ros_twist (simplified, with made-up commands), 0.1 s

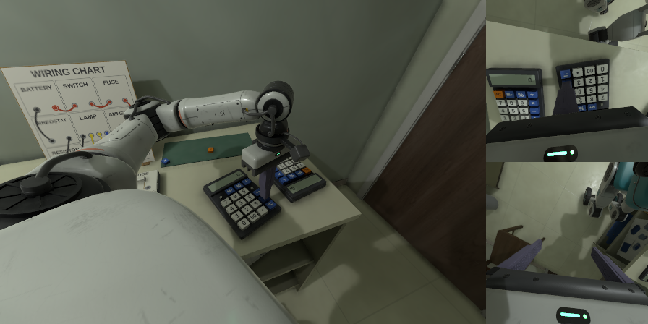R 300 -410 325, 0 0 -100, 0 100 0, 128. L 385 265 52, 0 0 -100, -100 7 0, 0. Base. Head 49 40. Camera 126 64 435, 51 57 -64, 75 -66 0

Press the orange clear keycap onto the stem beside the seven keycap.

right_twist: {linear: {x: 0.000, y: 0.000, z: 0.000}, angular: {x: 0.00, y: 0.00, z: 0.00}}
right_gripper: {position: 0.128}
left_twist: {linear: {x: 0.000, y: 0.000, z: 0.000}, angular: {x: 0.00, y: 0.00, z: 0.00}}
left_gripper: {position: 0.000}
cmd_vel: {linear: {x: 0.000, y: 0.000}, angular: {z: 0.00}}
head: {pan: 0.00, tilt: 0.00}
